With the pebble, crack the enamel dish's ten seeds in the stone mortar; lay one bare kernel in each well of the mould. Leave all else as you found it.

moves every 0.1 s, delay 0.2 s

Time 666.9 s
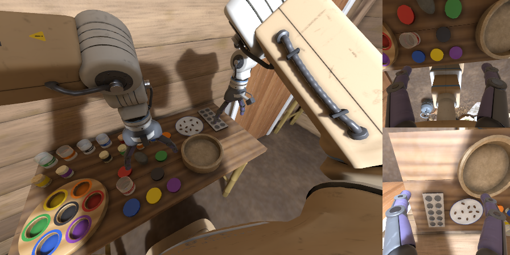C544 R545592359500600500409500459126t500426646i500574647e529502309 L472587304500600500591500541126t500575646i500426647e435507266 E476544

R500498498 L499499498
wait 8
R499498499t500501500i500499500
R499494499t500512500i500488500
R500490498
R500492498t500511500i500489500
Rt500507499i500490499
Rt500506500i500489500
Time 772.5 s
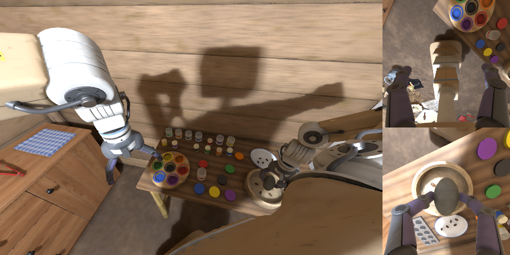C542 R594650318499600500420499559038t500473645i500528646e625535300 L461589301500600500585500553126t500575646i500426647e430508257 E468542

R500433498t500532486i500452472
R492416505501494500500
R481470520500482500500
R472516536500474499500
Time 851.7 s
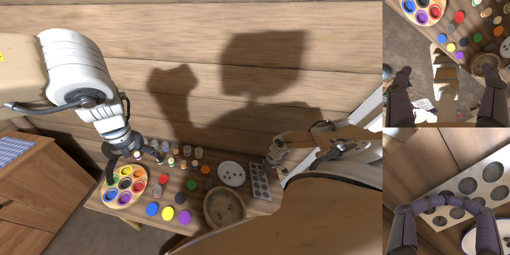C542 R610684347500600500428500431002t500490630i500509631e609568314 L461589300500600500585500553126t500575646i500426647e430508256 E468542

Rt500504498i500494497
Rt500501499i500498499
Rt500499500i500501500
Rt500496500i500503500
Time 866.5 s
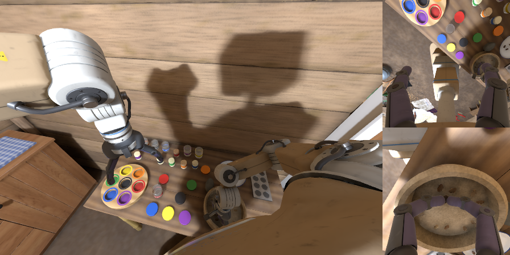C542 R534675291500600500455500589002t500490630i500508630e580592316 L461589301500600500585500553126t500575646i500426647e431508257 E468542

hold
hold
hold
hold
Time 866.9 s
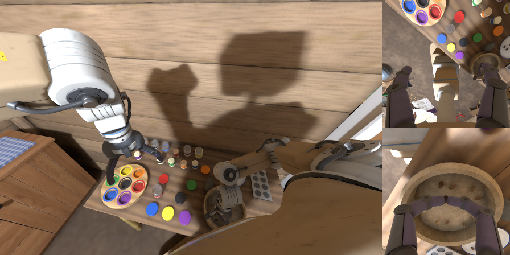C542 R534673292500600500455500589002t500490630i500508630e579591316 L461589301500600500585500553126t500575646i500426647e431508257 E468542

R511495505500499500500
R523491513500498500500
R535490520500495500500
R544490526500493500500
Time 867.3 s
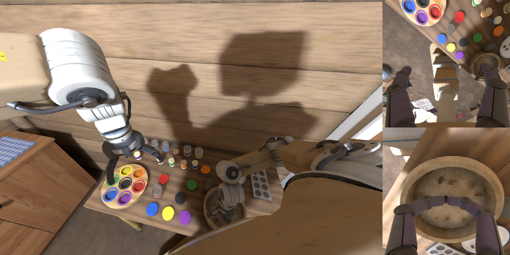C542 R536673293500600500455500589002t500490630i500508630e582590317 L461589301500600500585500553126t500575646i500426647e431508257 E468542

R549492529500492500500
R551494530500491500500
R551495531500490500500
R550497531500489501500
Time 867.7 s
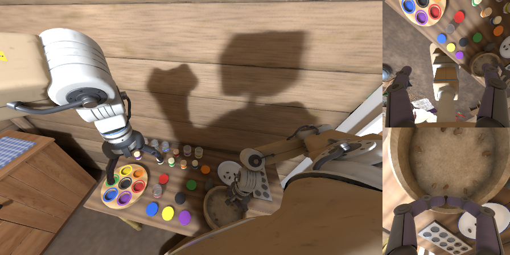C542 R557669305501600500445500584002t500490630i500508630e601575316 L461589301500600500585500553126t500575646i500426647e430508256 E468542

R552500531500488501500
R552501530501489500500
R550504529501490500500
R550507529500490500500
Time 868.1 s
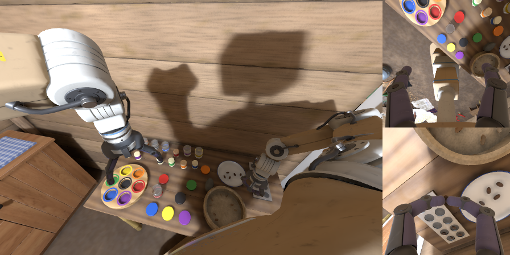C542 R579669319500600500432500574002t500490630i500508630e615558312 L461589301500600500585500553126t500575646i500426647e430508256 E468542

R546511527500491500500
R541515523500493500500
R529519516501495500500
R519521510501497499500
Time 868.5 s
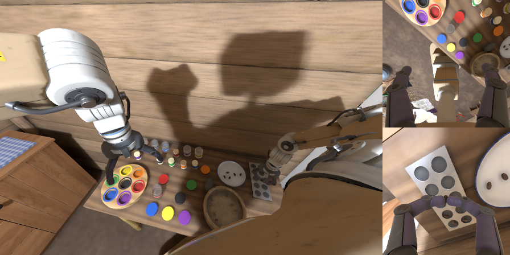C542 R600674332500600499423500564002t500490630i500508630e617554310 L461589301500600500585500553126t500575646i500426647e430508256 E468542

R509518504e490518504
R502512500e491512505
R499505499
hold
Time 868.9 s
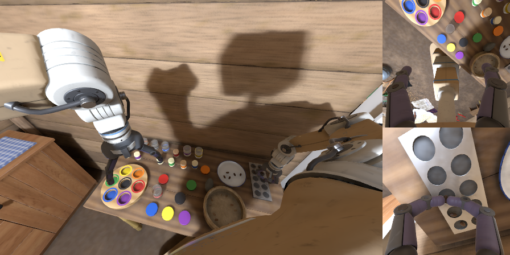C542 R608682337500600500421500561002t500490630i500508630e614562311 L461589301500600500585500553126t500575646i500426647e430508256 E468542

hold
hold
hold
hold
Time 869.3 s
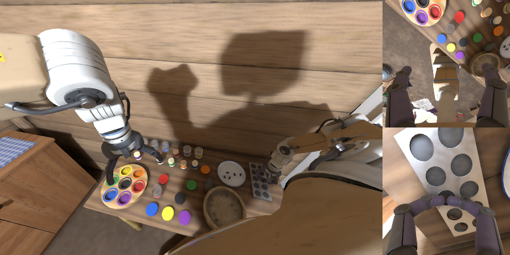C542 R608684337500600500421500561002t500490630i500508630e613563312 L461589301500600500585500553126t500575646i500426647e430508256 E468542

hold
hold
hold
hold
